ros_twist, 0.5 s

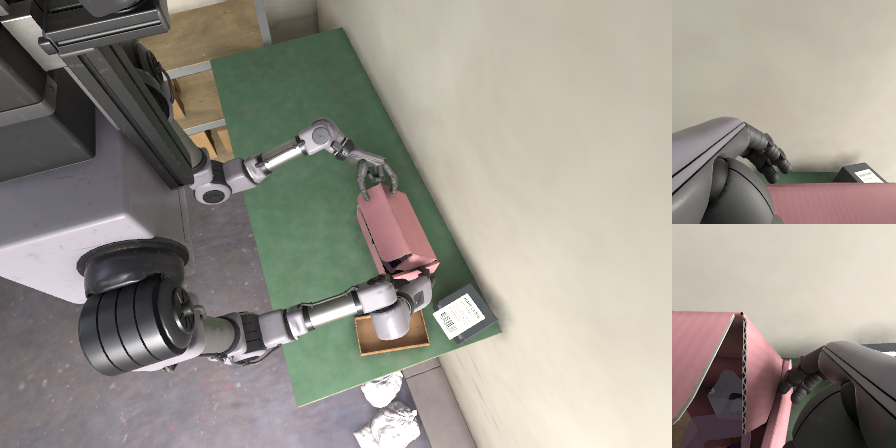R 502 -128 94, 3 61 -79, 100 -9 -3, 72, tips 19 2 124, 24 89 125, 5 89 125, -11 40 66, -27 37 59. L 495 88 197, 0 -82 -57, -100 0 0, 59, tips 16 -10 124, 24 -84 125, 5 -84 125, -11 -40 66, -27 -38 60. Base. Camera 255 -382 1057, 10 43 -90, 96 -29 -3

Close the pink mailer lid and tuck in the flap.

right_twist: {linear: {x: 0.000, y: 0.000, z: 0.000}, angular: {x: 0.00, y: 0.00, z: 0.00}}
right_gripper: {position: 0.056}
right_thumb: {thumb_x: -0.004, thumb_y: 0.004, thumb_z: 0.000}
right_index: {index_x: 0.000, index_y: 0.000, index_z: 0.000}
right_middle: {middle_x: 0.000, middle_y: 0.000, middle_z: 0.000}
right_ring: {ring_x: 0.000, ring_y: 0.000, ring_z: 0.000}
right_little: {little_x: 0.000, little_y: 0.000, little_z: 0.000}
left_twist: {linear: {x: -0.002, y: 0.004, z: -0.044}, angular: {x: 0.01, y: -0.52, z: 0.01}}
left_gripper: {position: 0.060}
left_thumb: {thumb_x: 0.000, thumb_y: 0.000, thumb_z: 0.000}
left_index: {index_x: 0.000, index_y: 0.000, index_z: 0.000}
left_middle: {middle_x: 0.000, middle_y: 0.000, middle_z: 0.000}
left_ring: {ring_x: 0.000, ring_y: 0.000, ring_z: 0.000}
left_little: {little_x: 0.000, little_y: 0.000, little_z: 0.000}
cmd_vel: {linear: {x: 0.000, y: 0.000}, angular: {z: 0.000}}
